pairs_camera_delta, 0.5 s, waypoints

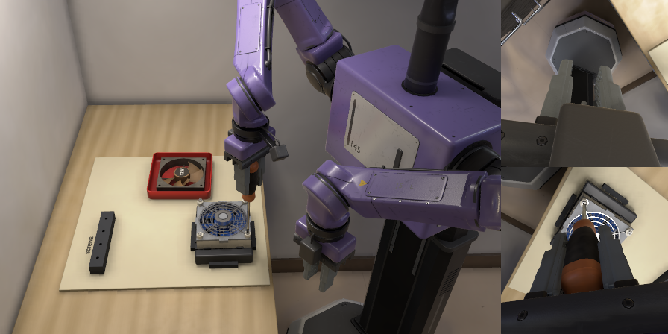R -2 32 1093, -2 78 63, -69 45 -57, 30. L 121 196 965, -2 77 64, -68 -48 55, 26. Camera 948, 2 -77 -64

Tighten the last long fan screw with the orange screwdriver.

R: position x=+0 y=-8 z=-5 rotation rx=+0.5 ry=-11.3 rz=-9.7 grip=-10 | L: position x=-1 y=+0 z=+0
